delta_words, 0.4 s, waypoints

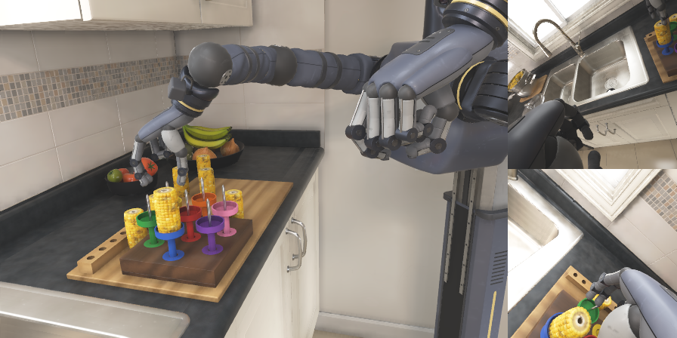R -179 231 695, 0 100 0, -97 0 23, 52, tips 15 13 124, 24 80 125, 6 80 125, -10 40 62, -22 40 56. L 144 130 401, 0 100 0, 100 0 9, 6, tips 17 -32 106, 18 -63 108, 7 -43 74, -10 -40 66, -22 -39 60. Base. Camera 437, -2 31 95, 100 6 0

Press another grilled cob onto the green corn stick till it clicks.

R left 46 down 2 away 52 tipaway 0 close 1t500501500i500501500m501500500r500500503l500500502 L right 0 close 1t500500500i500500500m500500500r500500500l500500499 B500500500
